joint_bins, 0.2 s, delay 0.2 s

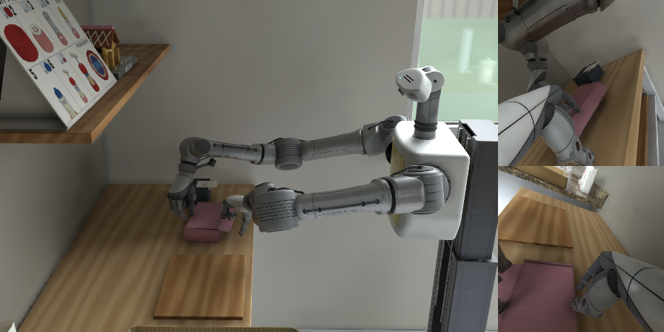R joints 68 24 -34 54 74 -81 -27, 792 -113 903, -17 -2 -99, 50 86 -11, 9, tips 16 33 135, 17 68 136, 7 47 80, -11 43 71. L joints 83 36 -102 108 12 -44 96, 630 -94 887, 23 -19 -95, -74 60 -30, 51, tips 11 -6 134, 16 -100 135, 7 -47 80, -10 -44 71. Torso joints 674. Base. Camera 402 1596 1784, 10 -92 -37, -99 -10 -1

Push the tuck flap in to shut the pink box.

128 129 128 130 128 127 129 18 128 128 128 128 128 128 128 128 128 128 128 128 136 129 126 135 142 125 126 124 128 128 128 128 131 128 128 128 128 128 128 128 128 128 128 128
